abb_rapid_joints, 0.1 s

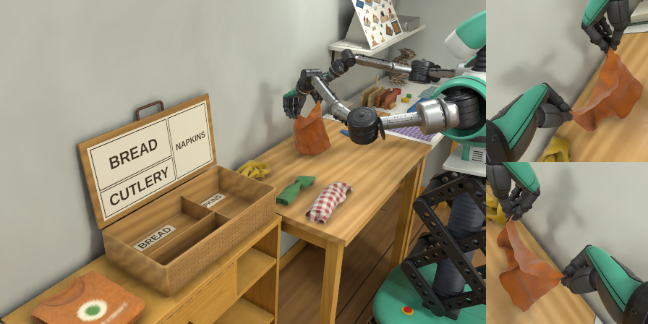R joints 81 21 -65 72 54 -69 28, 657 -41 1010, 2 1 -100, 94 33 2, 0, tips 12 40 124, 17 51 126, 5 46 123, -13 47 122, -28 49 109. L joints 77 34 -59 75 64 -68 8, 654 145 1005, 0 0 -100, -90 44 0, 0, tips 12 -43 125, 17 -53 126, 3 -47 126, -13 -47 121, -27 -49 109. Torso joints 271. Base. Camera -218 1688 1712, 53 -71 -46, -80 -59 0
T_ROB_R: MoveAbsJ [81.4,21.2,-65.4,72.1,53.9,-69.2,27.7], vmax, fine, tool0;
T_ROB_R: g_MoveTo 0.0;
T_ROB_R: Set_thumb [12.4,39.7,124.3];
T_ROB_R: Set_index [17.3,51.5,125.7];
T_ROB_R: Set_middle [4.6,45.7,123.5];
T_ROB_R: Set_ring [-12.5,47.0,121.9];
T_ROB_R: Set_little [-28.0,49.4,109.5];
T_ROB_L: MoveAbsJ [77.2,33.6,-58.9,74.8,64.2,-68.4,8.3], vmax, fine, tool0;
T_ROB_L: g_MoveTo 0.0;
T_ROB_L: Set_thumb [12.3,-43.5,125.0];
T_ROB_L: Set_index [17.0,-53.1,126.1];
T_ROB_L: Set_middle [3.4,-47.2,125.6];
T_ROB_L: Set_ring [-12.9,-46.8,121.2];
T_ROB_L: Set_little [-27.2,-48.8,109.4];
Set_torso [270.7];
Set_base [0.0,0.0,0.0];

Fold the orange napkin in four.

T_ROB_R: MoveAbsJ [83.9,20.6,-64.2,71.4,54.4,-72.3,28.3], vmax, fine, tool0;
T_ROB_R: g_MoveTo 0.5;
T_ROB_R: Set_thumb [17.7,62.1,115.4];
T_ROB_R: Set_index [19.3,35.8,119.5];
T_ROB_R: Set_middle [4.4,43.6,122.3];
T_ROB_R: Set_ring [-12.5,47.8,121.9];
T_ROB_R: Set_little [-27.9,49.4,109.5];
T_ROB_L: MoveAbsJ [80.3,32.6,-58.4,74.3,62.6,-71.8,12.7], vmax, fine, tool0;
T_ROB_L: g_MoveTo 0.1;
T_ROB_L: Set_thumb [17.5,-67.9,114.9];
T_ROB_L: Set_index [19.4,-35.9,119.1];
T_ROB_L: Set_middle [4.5,-41.1,121.8];
T_ROB_L: Set_ring [-12.8,-47.5,122.0];
T_ROB_L: Set_little [-27.5,-49.2,109.4];
Set_base [0.0,0.1,0.0];
